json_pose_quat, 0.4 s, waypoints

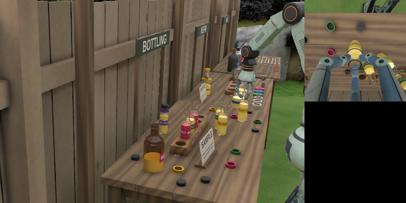R 341 -263 189, 0 1 -100, 50 86 0, 24, tips 0 -21 146, 17 10 146, -17 10 145. Base. Camera 203 1772 743, 31 -90 -30, -94 -33 4
{"arm": {"position": [0.341, -0.263, 0.189], "rotation": [0.002, -0.260, -0.966, -0.002], "gripper": 0.024, "thumb": [0.000, -0.021, 0.146], "index": [0.017, 0.010, 0.146], "middle": [-0.017, 0.010, 0.145]}, "base": [0.000, 0.000, 0.000]}

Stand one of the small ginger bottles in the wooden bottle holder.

{"arm": {"position": [0.340, -0.263, 0.190], "gripper": 0.009, "thumb": [0.000, -0.001, 0.135], "index": [-0.006, -0.007, 0.130], "middle": [0.006, -0.005, 0.130]}, "base": [0.026, -0.058, -0.002]}
